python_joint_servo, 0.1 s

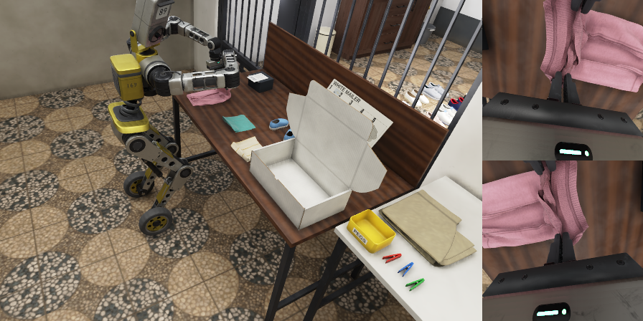R joints 96 23 -97 92 93 -75 -23, 479 -29 865, 11 15 -98, 99 3 12, 3. L joints 100 32 -101 97 95 -73 -24, 477 84 864, 12 -14 -98, -99 -2 -12, 6. Torso joints 307. Base. Camera -378 -1591 1824, 41 64 -64, 87 -48 8
right.servo_j([1.681, 0.396, -1.687, 1.598, 1.619, -1.316, -0.405])
right.gripper.move(0.003)
left.servo_j([1.740, 0.556, -1.764, 1.701, 1.651, -1.272, -0.427])
left.gripper.move(0.006)
torso.move(0.307)
base.move(0.000, 0.000, 0.000)

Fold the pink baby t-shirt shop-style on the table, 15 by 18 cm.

right.servo_j([1.676, 0.397, -1.691, 1.599, 1.612, -1.310, -0.404])
right.gripper.move(0.001)
left.servo_j([1.733, 0.555, -1.767, 1.701, 1.643, -1.268, -0.425])
left.gripper.move(0.007)
torso.move(0.336)
